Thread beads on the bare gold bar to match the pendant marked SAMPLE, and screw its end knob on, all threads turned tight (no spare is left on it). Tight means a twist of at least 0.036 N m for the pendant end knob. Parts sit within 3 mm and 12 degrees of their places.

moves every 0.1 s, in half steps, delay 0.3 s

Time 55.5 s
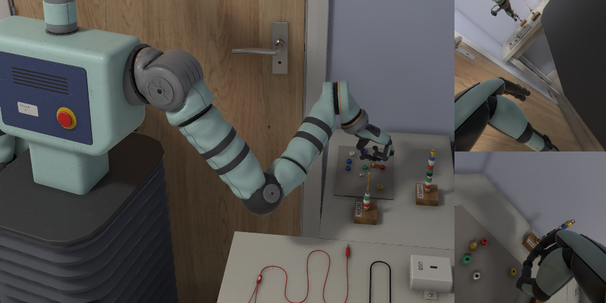C534 R578750601500600501598500482003t514527590i516549592m506537556e509734553 L419751647500600500400500500081t513510603i518411604m503410605e356748606

R476464424
R476478424
R481490439
R485498458
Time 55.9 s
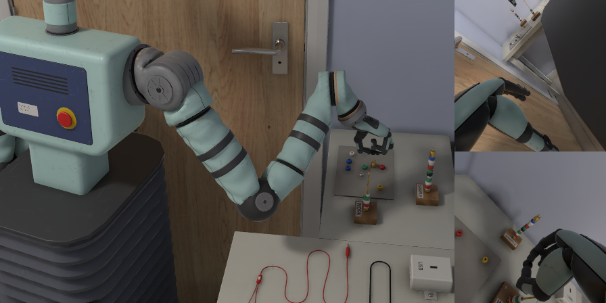C534 R573737585500600501598500482003t515527590i516549592m506537556e505734546 L419751647500600500400500500081t513510603i518411604m503410605e356748606

R491500477
hold
R498498501
hold
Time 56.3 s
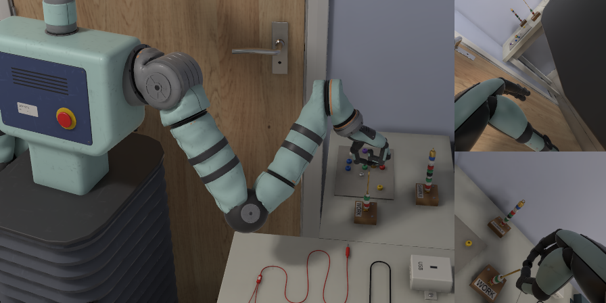C534 R570736575500600501598500482003t515527591i516549592m506537556e501734540 L419751647500600500400500500081t513510603i518411604m503410605e356748606

hold
hold
R497508499
R498518501
R500518500
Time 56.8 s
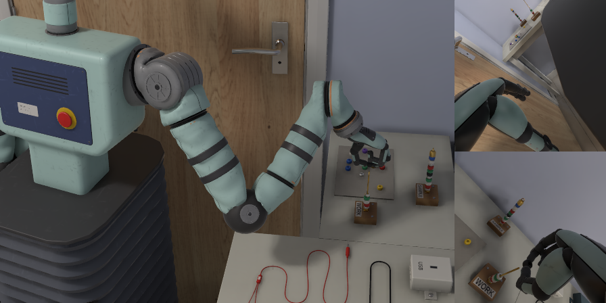C534 R570736575500600500598500482003t515527591i516549592m506537556e500734539 L419751647500600500400500500081t513510603i518411604m503410605e356748606

R499514498
R497514499
R497516499
R497510499
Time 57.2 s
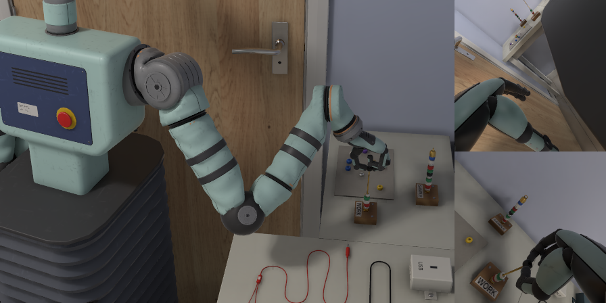C534 R570740575500600500598500482003t515527591i516549592m506537556e498735538 L419751647500600500400500500081t513510603i518411604m503410605e356748606

hold
hold
hold
Rt501502499i500498499
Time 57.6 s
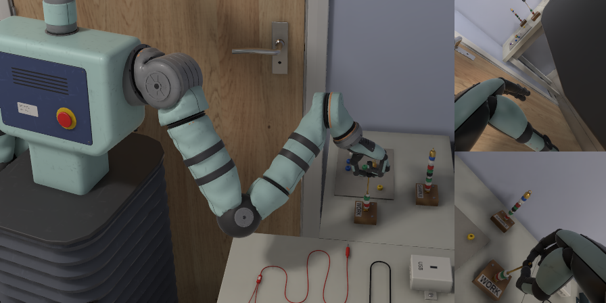C534 R570743575500600500598500482003t515527591i516549592m506537556e497735537 L419751647500600500400500500081t513510603i518411604m503410605e356748606

Rt500499500i500499500
Ri500501500
Rt500498500i500502500
Rt500498500i500503500
Rt500497500i500503500
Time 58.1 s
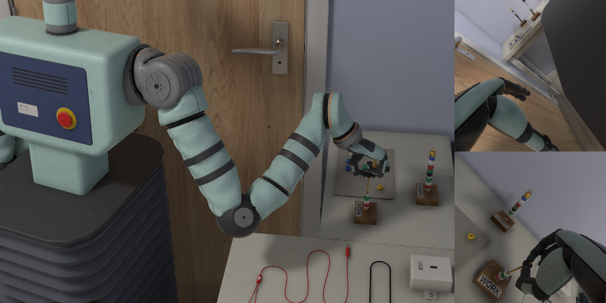C534 R570743575500600500598500482005t515526591i516549592m506537556e497735537 L419751647500600500400500500081t513510603i518411604m503410605e356748606

Rt499497500i499506500m500500502
Rm500499504
Rm500500505
Rm499500504
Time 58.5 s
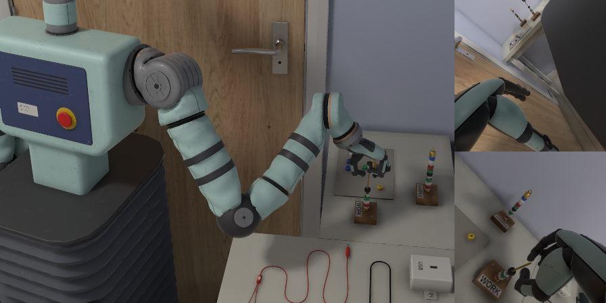C534 R570743575500600500598500482009t515523591i516552592m506537556e497735537 L419751647500600500400500500081t513510603i518411604m503410605e356748606

R498486501t500501500
R498466501
R500462512500508500500m500500501e523498524
R501476534500522500500
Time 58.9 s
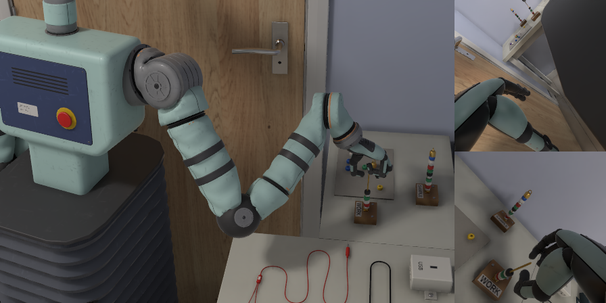C534 R570743575500600500598500482012t514522591i515557592m506537561e497735537 L419751647500600500400500500081t513510603i518411604m503410605e356748606

R504492554500530500500
R507502568500534500500
R509510574497534499500
R506518573497534499500
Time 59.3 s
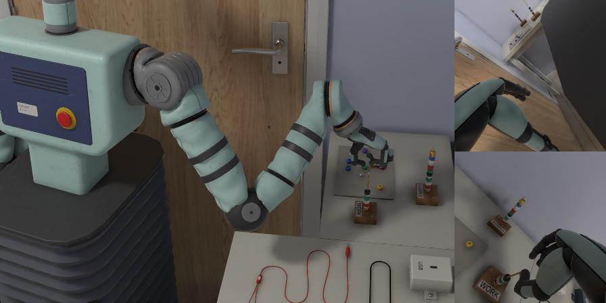C534 R570738579500600501597500475012t514523591i515557592m505537562e501736544 L419751647500600500400500500081t513510603i518411604m503410605e356748606

R504524570500534500500e506502582
R505528567502534499500
R504534562501532497500
R505538560499532498500
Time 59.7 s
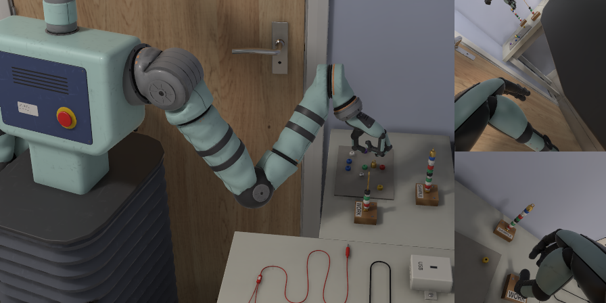C534 R572741594500600500587500450011t514523591i515557592m505537562e505739567 L419751647500600500400500500081t513510603i518411604m503410605e356748606

R506544557500534500500
R504548554502534499500
R503544545501532497500
R502534531501534497500
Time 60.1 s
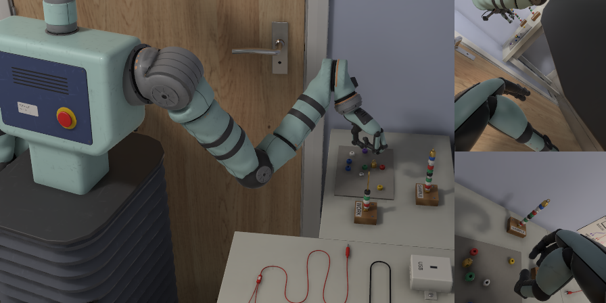C534 R574750610500600500568500427011t514523591i515557592m505537562e505737587 L419751647500600500400500500081t513510603i518411604m503410605e356748606

R500520516502526499500
R497506506
hold
R496496498500500500500
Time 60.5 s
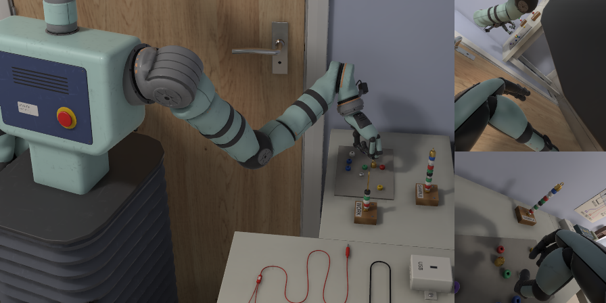C534 R575759619500600500549500413011t514523591i515557592m505537562e506734596 L419751647500600500400500500081t513510603i518411604m503410605e356748606

hold
hold
R497520499
R497542499
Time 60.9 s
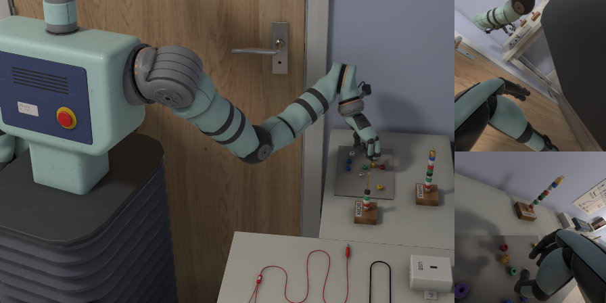C534 R575761620500600500545500411011t514523591i515557592m505537562e505733598 L419751647500600500400500500081t513510603i518411604m503410605e356748606

R499540498
R497528499
R497516499
R497506499
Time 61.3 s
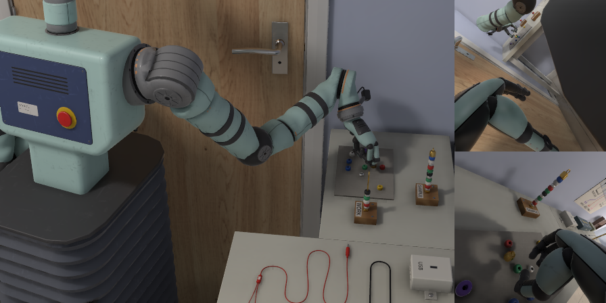C534 R575767620500600500545500411011t514523591i515557592m505537562e506734595 L419751647500600500400500500081t513510603i518411604m503410605e356748606

R497502499
hold
hold
Rt501502500i500497500
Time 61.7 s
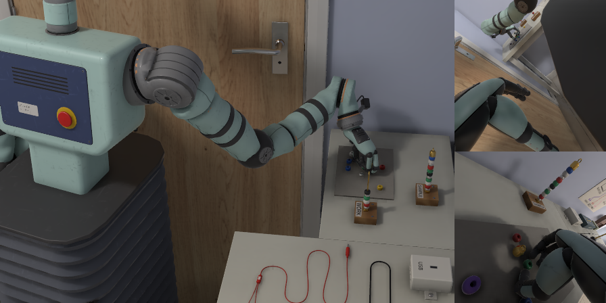C534 R575771620500600500545500411011t514523591i515557592m505537562e506734595 L419751647500600500400500500081t513510603i518411604m503410605e356748606

Rt500504500i500495500
R497498499
Rt500503500i500496501
Ri500496501
Rt500502500i500495500
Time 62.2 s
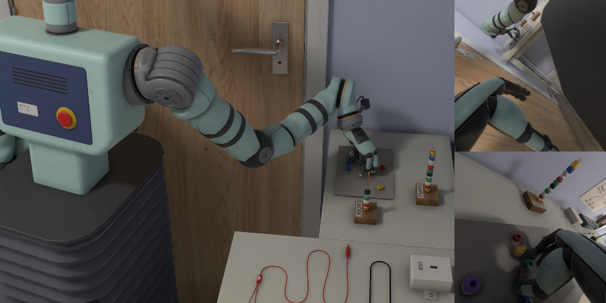C534 R575771620500600500545500411007t514526591i515553591m505537562e506734595 L419751647500600500400500500081t513510603i518411604m503410605e356748606

Rt500498500i500499500
Rt500500499i500498499m500500499
Rt500501498m500500497
Rt501503498i501497499
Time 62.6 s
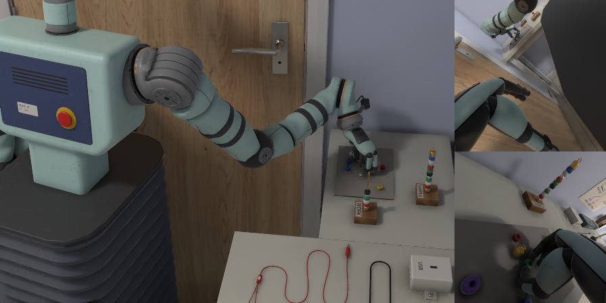C534 R575771620500600500545500411004t514526591i515550592m505537562e506734595 L419751647500600500400500500081t513510603i518411604m503410605e356748606

Rt501503499m500500497
Rm500500497
hold
R499496498m500500498
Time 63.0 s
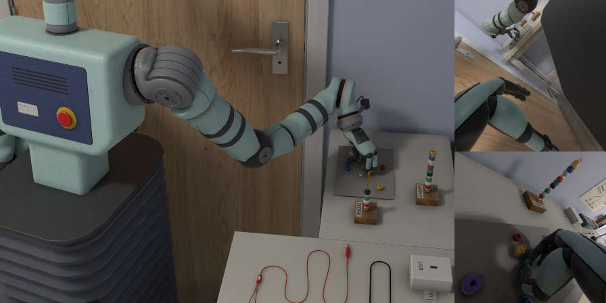C534 R575771620500600500545500411004t514527590i516549591m505537559e506734595 L419751647500600500400500500081t513510603i518411604m503410605e356748606

R499484498t500503499
R498470497500498500500
R496452493500488500500
R496436486500478500500
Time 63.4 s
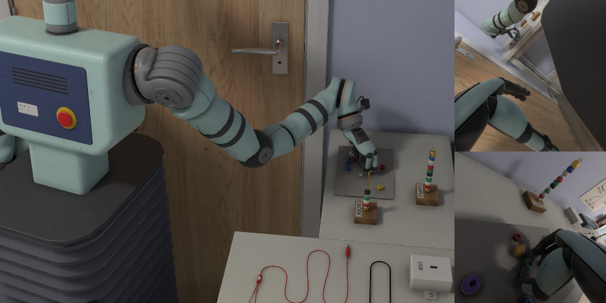C534 R575771620500600500545500411004t515527590i516549591m505537557e506734595 L419751647500600500400500500081t513510603i518411604m503410605e356748606

R494426474500472500500
R492420463500468500500
R493424448499468498500e502510457
R492430440497468499500e505510449
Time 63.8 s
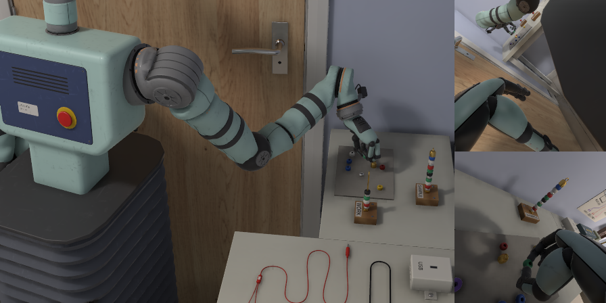C534 R575757616500600501558500419003t514527590i516549591m505537556e504736592 L419751647500600500400500500081t513510603i518411604m503410605e356748606

R489438430498466501500e503510445
R489448423500466500500e501510439
R489460418500468500500e498508429
R489468414498468501500e495504417
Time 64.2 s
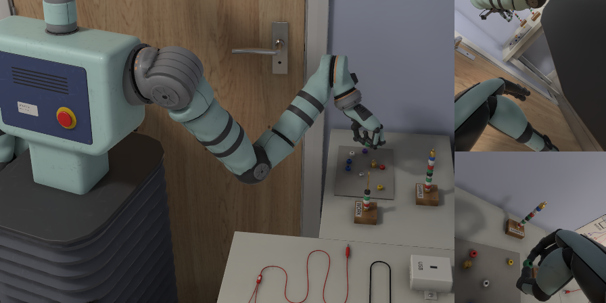C534 R573742603500600500577500436003t514527590i516549591m505537556e504739581 L419751647500600500400500500081t513510603i518411604m503410605e356748606

R489480414498468501500e492498403
R487490419500468500500e487494394
R490496436500468500500e484488398
R494498457500470500500e487482415
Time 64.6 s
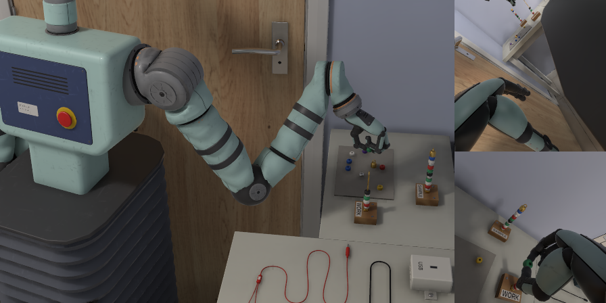C534 R571736585501600500591499458003t514527590i516549591m505537556e503740562 L419751647500600500400500500081t513510603i518411604m503410605e356748606

R495498480500482500500
hold
hold
R498498501
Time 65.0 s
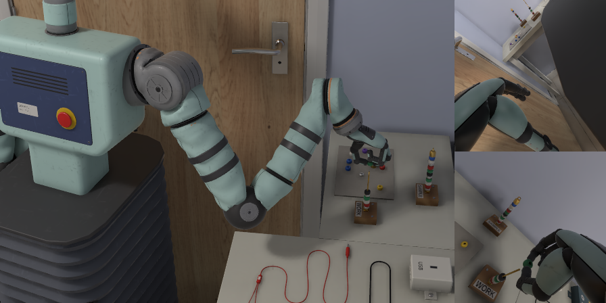C534 R570736575501600500597499477003t514527590i516549591m505537556e500737545 L419751647500600500400500499081t513510603i518411604m503410605e356748606

R497500499t501503500i500497499
R497510499
R498520501
R500518500
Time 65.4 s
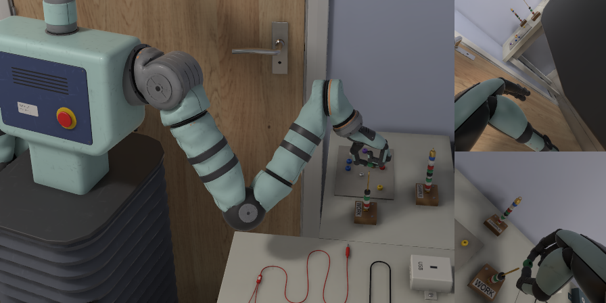C534 R570737575501600500597499477003t514527590i516549591m505537556e499737544 L419751647500600500400500500081t513510603i518411604m503410605e356748606

R499514498
R497514499
R497516499
R497510499
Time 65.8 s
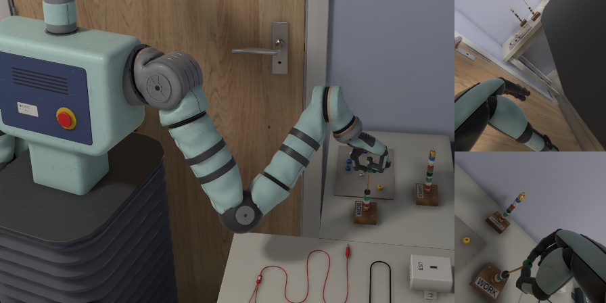C534 R570741575500600500597500477003t515527591i515549592m505537556e497737542 L419751647500600500400500500081t513510603i518411604m503410605e356748606

hold
hold
hold
Rt500501499i500498499
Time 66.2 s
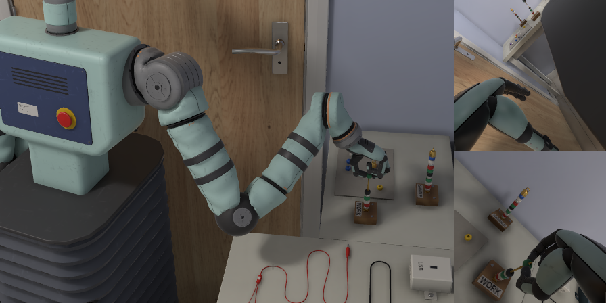C534 R570744575501600500597499477003t515527591i515549592m505537556e496737541 L419751647500600500400500500081t513510603i518411604m503410605e356748606

Rt500500499i500499500
Rt500499500i500501500
Rt500498500i500502500
Rt500498500i500503499
Rt500497500i500503500
Rt500497500i499505500m500500502
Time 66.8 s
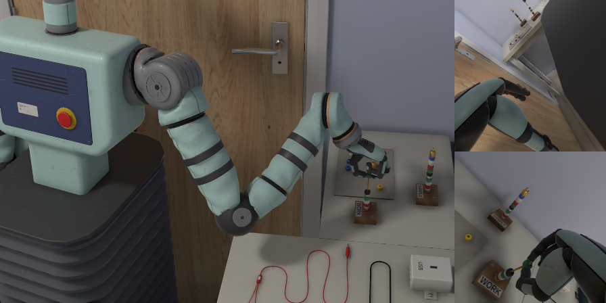C534 R570744575501600500597499477005t515526591i515550592m505537556e496737541 L419751647500600500400500500081t513510603i518411604m503410605e356748606

Rt500498500m500500504
Rm500500505
hold
R497484499m500500502
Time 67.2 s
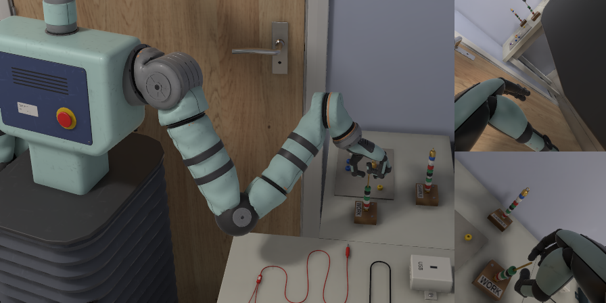C534 R570744575501600500597499477010t515523590i515553592m505537557e496737541 L419751647500600500400500500081t513510603i518411604m503410605e356748606

R497464499
R505460516500492500500m500500501
R513474541498480501500
R523492563500472500500
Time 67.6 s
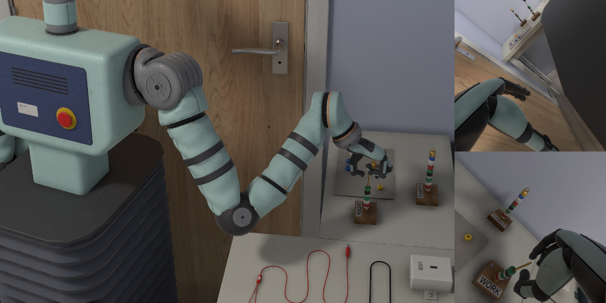C534 R570742575501600500597500477012t515522590i514556592m505537561e497737543 L419751647500600500400500500081t513510603i518411604m503410605e356748606

R529506578500468500500e538480510
R530518582500468500500
R528528583502468499500
R526536580502468499500
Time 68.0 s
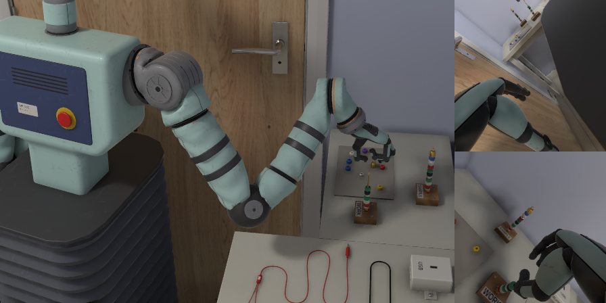C534 R573738583500600500600500490012t515522590i514556592m505537562e503736546 L419751647500600500400500500081t513510603i518411604m503410605e356748606

R526542575502468499500
R525548571502468499500
R523556567503468498500
R521554555503468498500
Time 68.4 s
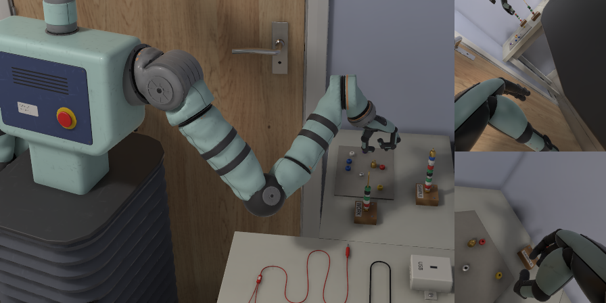C534 R580745601499600499599501514012t515522590i514556592m505537562e510732550 L419751647500600500400500500081t513510603i518411604m503410605e356748606

R513544539502468499500
R506528522502474499500
R501510509
hold
